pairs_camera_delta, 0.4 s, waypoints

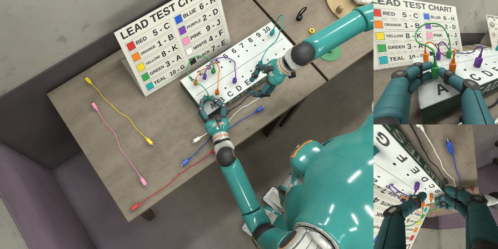R 243 -139 1324, -49 33 80, 12 94 -32, 35, tips 0 -27 145, 12 26 147, -12 26 147. L 84 -92 1382, -24 -88 41, 97 -21 11, 9, tips 0 12 144, 12 -14 146, -12 -14 147. Base. Camera 1351, 0 -32 -95

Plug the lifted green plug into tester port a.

R: position x=+0 y=+0 z=+0 grip=+1 thumb thumb_x=+0 thumb_y=+0 thumb_z=+0 index index_x=+0 index_y=+0 index_z=+0 middle middle_x=+0 middle_y=+0 middle_z=+0 | L: position x=+0 y=+1 z=+2 rotation rx=+0.0 ry=+0.0 rz=-0.1 grip=+9 thumb thumb_x=+0 thumb_y=+5 thumb_z=+0 index index_x=+0 index_y=-5 index_z=+0 middle middle_x=+0 middle_y=-6 middle_z=+0 | base forward=+0 left=+0 turn_left=+0.0
